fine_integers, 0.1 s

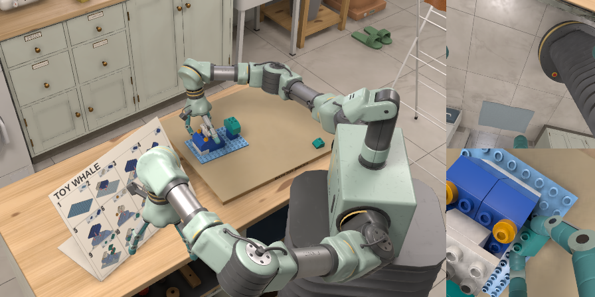R 512 -450 934, -16 21 -97, 57 -78 -26, 92, tips 0 -117 123, 21 8 150, -22 8 150. L 507 219 1199, 0 0 -100, 0 -100 0, 142, tips 0 82 147, 71 -41 147, -71 -41 147. Base. Camera 300 1015 2253, 7 -73 -68, -99 -10 1
51203,-44958,93366,-27463,-9026,1259,9221,0,-11693,12253,2102,789,14951,-2151,796,14952,50743,21938,119904,-31409,-1,29,14210,0,8201,14657,7109,-4105,14652,-7110,-4104,14652,0,0,0

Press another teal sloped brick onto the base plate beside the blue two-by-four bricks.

51036,-44993,93295,-27465,-9019,1264,7745,0,-11765,12177,666,561,14498,-845,650,14537,50746,21920,119906,-31407,-1,42,14210,0,8202,14656,7110,-4106,14652,-7110,-4104,14652,-2,-1,-1
